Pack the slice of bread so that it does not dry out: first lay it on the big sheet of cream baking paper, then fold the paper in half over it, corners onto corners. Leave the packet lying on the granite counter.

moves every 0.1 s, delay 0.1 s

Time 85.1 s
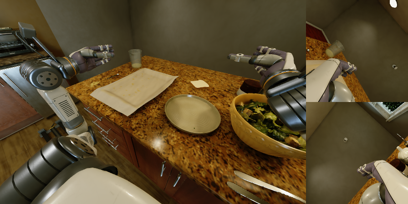C541 R573525338467498595594493532096t515488623i521606624m504606625r487607622l472604602e618578246 L457529360594495534534497406096t515512623i521394624m504394625r487393622l472396602e417615316 E535541

hold
R500499500 L500499500
R500495500e500495500 L500495500e500495500
R500490500e500490500 L500490500e500491500
R500486500e500486500 L500486500e501486499
R500483500e500482500 L500482500e501482499
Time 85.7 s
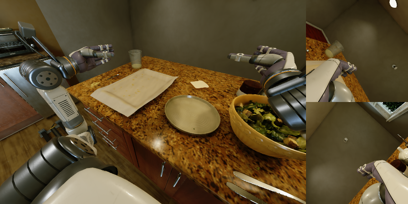C541 R573525338467498595594493532096t515488623i521606624m504606625r487607622l472604602e618577246 L457529360594495534534497406096t515512623i521394624m504394625r487393622l472396602e416613316 E535541

R500478500e500478500 L500478500e500478500
R500474500e500476501 L500474500e498474502
R500472500e500475502 L500473500e497473503
R500474500e500475502 L500474500e497474503
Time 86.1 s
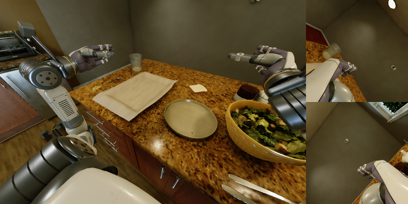C541 R573524338467498595594493532096t515488623i521606624m504606625r487607622l472604602e618576246 L457528360594495534534497406096t515512623i521394624m504394625r487393622l472396602e416612317 E535541

R500479500e500479500 L500479500e500479500
R500481500e500480500 L500481500e501481499
R500479500e500479500 L500479500e500480500
R500479500e500479500 L500479500e500480500
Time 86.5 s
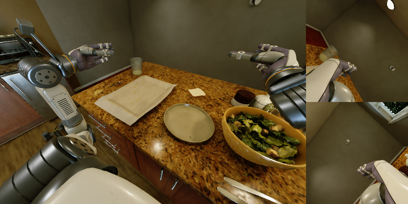C541 R573524338467498595594493532096t515488623i521606624m504606625r487607622l472604602e618576246 L457528360594495534534497406096t515512623i521394624m504394625r487393622l472396602e415612317 E535541

R500479500e500479500 L500479500e500479500
R500480500e500480500 L500480500e501480499
R500479500e500479500 L500479500e500479500
R500479500e500479500 L500479500e500479500
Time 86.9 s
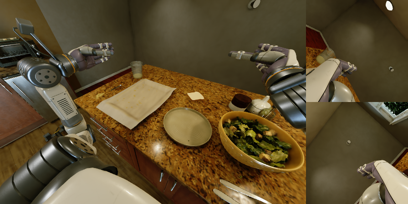C541 R573524338467498595594493532096t515488623i521606624m504606625r487607622l472604602e618576246 L457528360594495534534497406096t515512623i521394624m504394625r487393622l472396602e415612317 E535541

R500479500e500479500 L500479500e500479500
R500480500e500480500 L500480500e501480499
R500479500e500479500 L500479500e501480500
R500479500e500479500 L500479500e500479500
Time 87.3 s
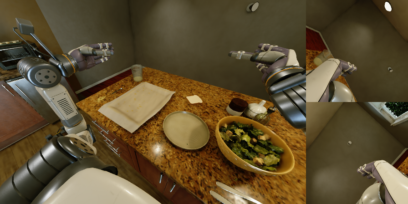C541 R573524338467498595594493532096t515488623i521606624m504606625r487607622l472604602e618576246 L457528360594495534534497406096t515512623i521394624m504394625r487393622l472396602e416612317 E535541

R500479500e500479500 L500479500e500479500
R500479500e500479500 L500479500e500479500
R500480500e500479500 L500480500e501480499
R500479500e500479500 L500479500e500479500
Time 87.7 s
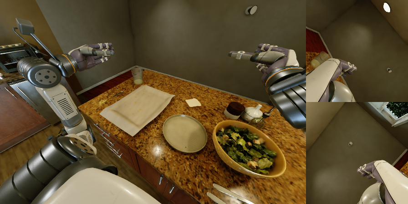C541 R573524338467498595594493532096t515488623i521606624m504606625r487607622l472604602e618576246 L457528360594495534534497406096t515512623i521394624m504394625r487393622l472396602e416612317 E535541

R500479500e500479500 L500479500e500479500
R500479500e500479500 L500479500e500479500
R500479500e500479500 L500480500e500480500
R500481500e500481500 L500481500e501481499
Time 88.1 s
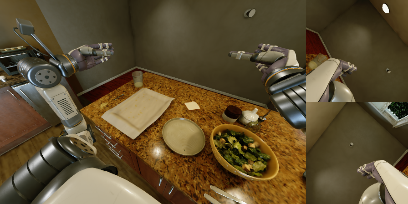C541 R573524338467498595594493532096t515488623i521606624m504606625r487607622l472604602e618576246 L457528360594495534534497406096t515512623i521394624m504394625r487393622l472396602e415612317 E535541

R500484500e500483498 L500484500e503484497
R500489500e500487497 L500489500e504489496
R500494500e501492498 L500494499e503494498
hold
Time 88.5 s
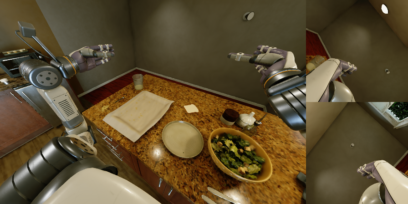C541 R573525338467498595594493532096t515488623i521606624m504606625r487607622l472604602e618578246 L457529360594495534534497406096t515512623i521394624m504394625r487393622l472396602e417615316 E535541

hold
R500500500
hold
hold
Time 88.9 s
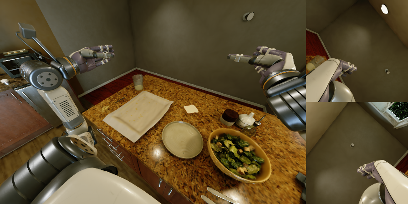C541 R573525338467498595594493532096t515488623i521606624m504606625r487607622l472604602e618578245 L457529360594495534534497406096t515512623i521394624m504394625r487393622l472396602e417615316 E535541

L500499500 B500502500
B500507500
B500516500
B500526500
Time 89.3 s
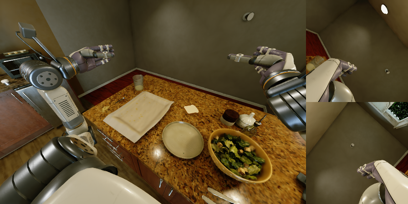C541 R573525338467498595594494532096t515488623i521606624m504606625r487607622l472604602e617578246 L457529360594495534534497406096t515512623i521394624m504394625r487393622l472396602e416615317 E535541

B500535500
B500542500
B500549500
B500555500
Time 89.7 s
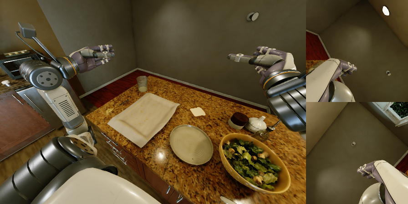C541 R573525338467498595594493532096t515488623i521606624m504606625r487607622l472604602e618578246 L457529360594495534534497406096t515512623i521394624m504394625r487393622l472396602e416615316 E535541

B500560500
B500565499
B500567499
B500569500
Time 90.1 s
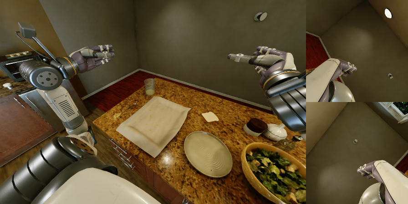C541 R573525338467498595594493532096t515488623i521606624m504606625r487607622l472604602e618578246 L457529360594495534534497406096t515512623i521394624m504394625r487393622l472396602e417614316 E535541

B500570500
B500570500
B500567500
B500564500
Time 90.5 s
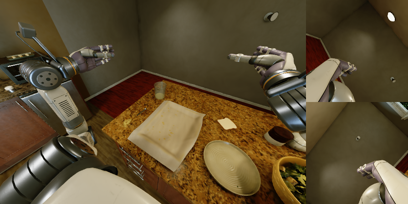C541 R573525337467498595594493532096t515488623i521606624m504606625r487607622l472604602e618578245 L457529360594495534534497406096t515512623i521394624m504394625r487393622l472396602e417614316 E535541

B500560500
B500555500
B500548500
B500541500
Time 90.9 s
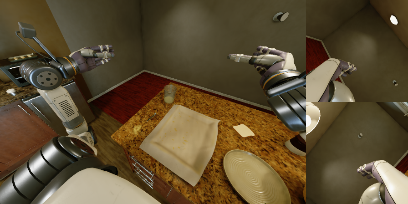C541 R573525337467498595594493532096t515488623i521606624m504606625r487607622l472604602e619578245 L457529360594495534534497406096t515512623i521394624m504394625r487393622l472396602e418614316 E535541

B500534500
B500525500
B500516500
B500507500
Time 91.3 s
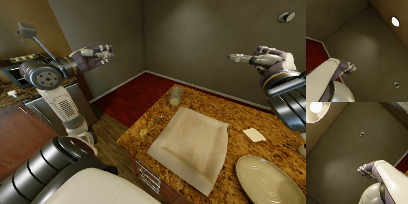C541 R573525337468498595594493532096t515488623i521606624m504606625r487607622l472604602e619578245 L457530360594495534534497406096t515512623i521394624m504394625r487393622l472396602e418614316 E535541

B500502507
B500500521
B500499538
B500500553
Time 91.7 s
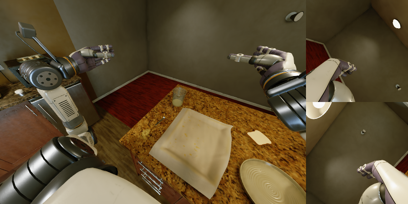C541 R573525338467498595594494532096t515488623i521606624m504606625r487607622l472604602e617578246 L457529360594495534534497406096t515512623i521394624m504394625r487393622l472396602e416614317 E535541

B500501563
B500501567
B500500565
B500500558
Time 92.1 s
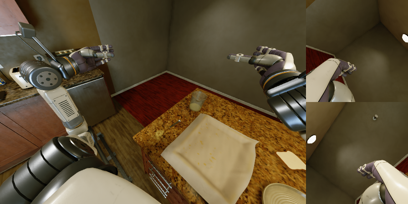C541 R573525338467498595594493532096t515488623i521606624m504606625r487607622l472604602e619578245 L457529360594495534534497406096t515512623i521394624m504394625r487393622l472396602e417614316 E535541

B500500545
B500500529
B500500513
hold
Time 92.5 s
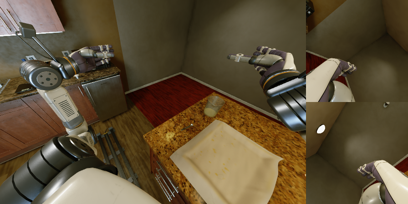C541 R573525338468498595594493532096t515488623i521606624m504606625r487607622l472604602e618578245 L457529360594495534534497406096t515512623i521394624m504394625r487393622l472396602e417614316 E535541

hold
hold
hold
hold
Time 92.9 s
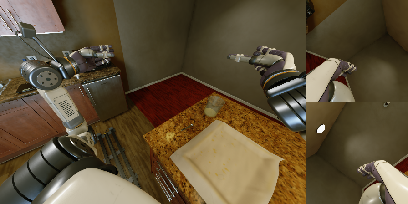C541 R573525338467498595594493532096t515488623i521606624m504606625r487607622l472604602e618578246 L457529360594495534534497406096t515512623i521394624m504394625r487393622l472396602e416614316 E535541

hold
hold
hold
E498500
E484503
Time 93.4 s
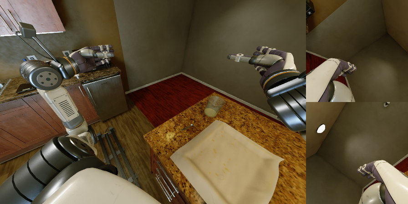C541 R573525338467498595594493532096t515488623i521606624m504606625r487607622l472604602e618578246 L457529360594495534534497406096t515512623i521394624m504394625r487393622l472396602e417614316 E535541

E457508
E423514
E392520
E368524
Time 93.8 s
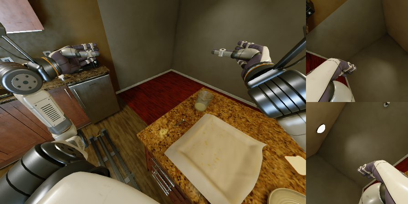C543 R550525351449498586586493551096t515488623i521606624m504606625r487607622l472604602e613577270 L432529349585495552552497415096t515512623i521394624m504394625r487393622l472396602e401614298 E523543

E357526
E359525
E374523
E400518
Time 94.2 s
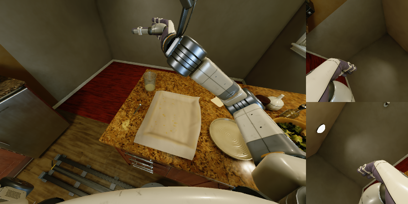C549 R473523360409498542542493590096t515488623i521606624m504606625r487607622l472604602e571575328 L377526292541495591591497459096t515512623i521394624m504394625r487393622l472396602e380612233 E489549

E435512
hold
hold
hold
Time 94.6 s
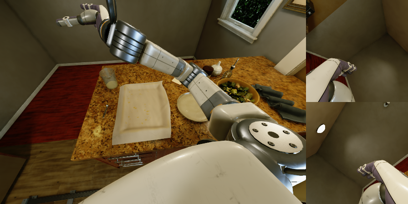C552 R439522348401498515515493599096t515488623i521606624m504606625r487607622l472604602e541574345 L365526256514495599599497486096t515512623i521394624m504394625r487393622l472396602e385611200 E472552

hold
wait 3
Rm500497500
Ri498500500m500480498r500487501l500497502
Ri496500500m501453483r500460494l502476507
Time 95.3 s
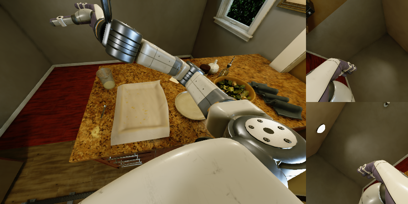C552 R438522348401498514514493599096t515488623i521606624m504600625r487604622l472604603e540574346 L364526255513495599599497487096t515512623i521394624m504394625r487393622l472396602e385611199 E472552

Ri495500500m502444459r502439468l506444494
Rm502461454r503450451l507439465
Ri498500500m501485468r502476457l504463454
Rr501495478l501491465
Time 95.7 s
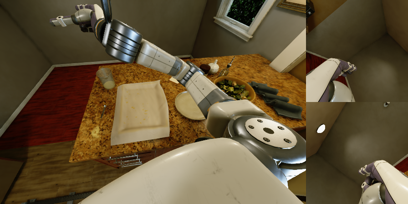C552 R438522348401498514514493599071t515488623i516604624m506544578r490540577l479538575e540574346 L364526255513495599599497487096t515512623i521394624m504394625r487393622l472396602e385611199 E472552

Rm500500496l500500488
Rt500502501i500498501r500500494l501501495
R507506505500500496500t500512501i500489501
R517514511500501492500
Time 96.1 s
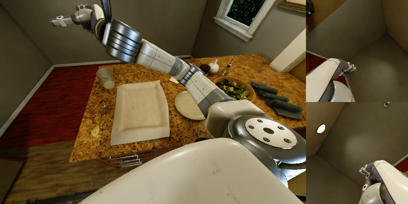C552 R439523348401500514514493599067t515490624i516601625m506544574r490540567l479539560e542574346 L365526255513495599599497487096t515512623i521394624m504394625r487393622l472396602e385611199 E472552

R527521518500501487500t500513501i500487497
R533527522500502483500i500487488e547493500
R536530524500502482500t500503498i500486483e551491497
R536530524500502482500t500506493i501489486e548492493
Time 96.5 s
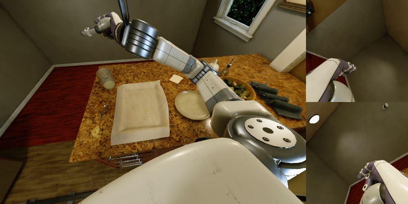C552 R451534357404521517515490598044t515504625i516581614m506544574r490540566l479539560e559572345 L364525255513495599599497487096t515512623i521394624m504394625r487393622l472396602e385611199 E472552

R535530524500501481500t500510485i500497493e546492491
R534530523501501481500t500510484i500497499e542491489
R534531524501502481500t500509488i500498500e538491488
R534531524500502481500t500502503i501493499m500500499l500500499
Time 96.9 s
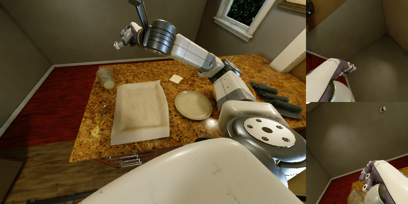C552 R467548367414547519514485598029t516516608i516576608m506544574r490540566l479539560e578569341 L364526255513495599599497487096t515512623i521394624m504394625r487393622l472396602e385611199 E472552

R535531525500502481500t499497502i500499500m500499500l500500499
R535531525500502481500t500501498i500498499
R534531524500502481500t501511494i501493498m500500498r500501498l500500499
R533531524500502482500t502519493i503485494m500500497r500500497l501500497
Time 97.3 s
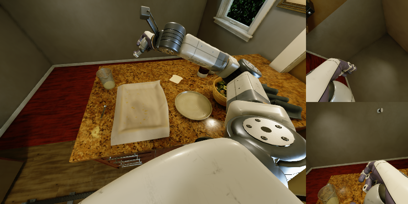C552 R482563378430568521512481598023t516519608i517571606m506543574r490540565l479539559e590567335 L364526255513495599599497487096t515512623i521394624m504394625r487393622l472396602e385611199 E472552

R533531524500502482500t500500498i499504501m500500501r500500501l500500501
R534532524500502481500t500494500m500500502
R534532524501502481500r500500502l500500502e513495492
R533531524501502481500e510495494
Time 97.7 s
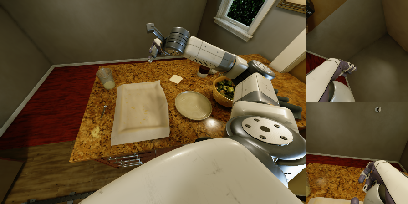C552 R497577388452585523509478597023t516520606i516574607m506543574r490540566l478539559e596565331 L365526255513495599599497487096t515512623i521394624m504394625r487393622l472396602e385611199 E472552

R533531525500502481500
R533532524500502481500
R533533524500502482500
R533532524501502482500
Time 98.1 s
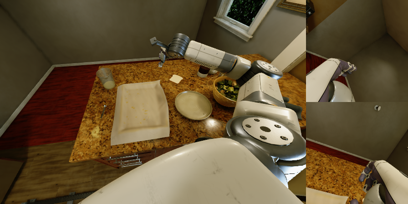C552 R513591398477594524505476597024t516520606i516575607m506543574r490540566l479539559e599565329 L364526255513495599599497487096t515512623i521394624m504394625r487393622l472396602e385611199 E472552

R533533525501502481500
R533533525501502481500
R532533524500502482500
R533533524500502481500
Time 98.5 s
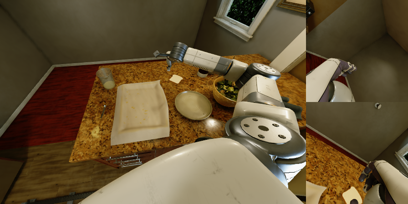C552 R528605409504597525501475597024t516520606i516575607m506543574r490540566l479539559e598567330 L364525255513495599599497487096t515512623i521394624m504394625r487393622l472396602e385611199 E472552

R533533524501502481500e493506504
R532533524501502482500e492505505
R533534524501502482500
R533533524501501482500
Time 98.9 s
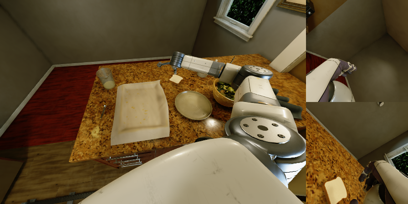C552 R543619419531592525497475597024t516520606i516575607m506543574r490540566l479539559e594570331 L364525255513495599599497487096t515512623i521394624m504394625r487393622l472396602e385611199 E472552

R528529520500501484500
R522523516500501487500
R513514510501501492500
hold
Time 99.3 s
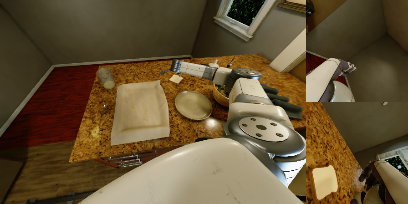C552 R554629426548584524493476597024t516520606i516575607m506543574r490540566l479539559e590574333 L364525255513495599599497487096t515512623i521394624m504394625r487393622l472396602e385611199 E472552

hold
hold
R501513501
R501527504
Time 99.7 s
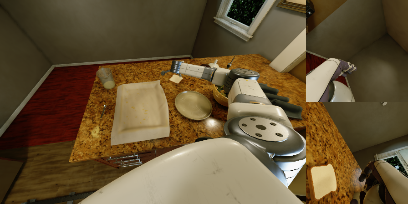C552 R554630427548584525493475597024t516520606i516575607m506543574r490540566l479539559e589575334 L364525255513495599599497487096t515512623i521394624m504394625r487393622l472396602e385611199 E472552

R501537505500499500500
R501539506e487513503
R502535505
R501527504
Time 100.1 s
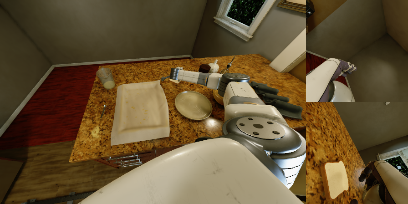C552 R555646429548584525493476597024t516520606i516575607m506543574r490540566l479539559e584580334 L365526255513495599599497487096t515512623i521394624m504394625r487393622l472396602e385611199 E472552

R500516502
hold
R500500500
hold
R501501500
R501507500
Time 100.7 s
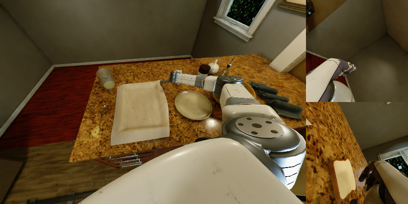C552 R555650429548584525493476597024t516520606i516575607m506543574r490540566l479539559e583583334 L364526255513495599599497487096t515512623i521394624m504394625r487393622l472396602e385611199 E472552

R501513501
R501517501
R501517501
R501516501
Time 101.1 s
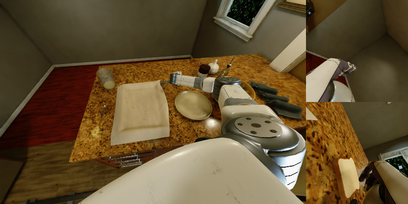C552 R555656430548584525493476597024t516520606i516575607m506543574r490540566l479539559e580586334 L364526255513495599599497487096t515512623i521394624m504394625r487393622l472396602e385611199 E472552

R501515501
R501509501
hold
hold
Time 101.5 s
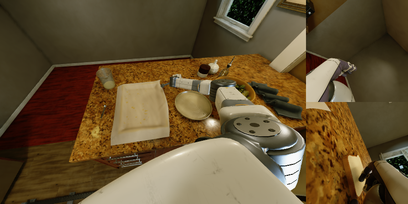C552 R556661430548584525493476597024t516520606i516575607m506543574r490540566l479539559e578588334 L364526255513495599599497487096t515512623i521394624m504394625r487393622l472396602e385611199 E472552

hold
Rt500504500i500495500
hold
Ri501495500
Ri501495500
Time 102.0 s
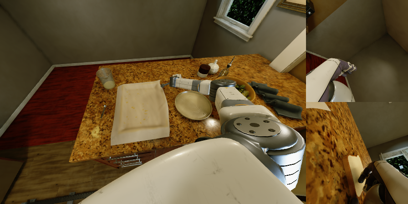C552 R556661430548584525493476597019t516523606i517570607m506543574r490540566l479539559e578588334 L364526255513495599599497487096t515512623i521394624m504394625r487393622l472396602e385611199 E472552

Rt501502500i501495500
Rt500503500i500495500
Rt500503500i500495500
R500501500t500503500i500495500
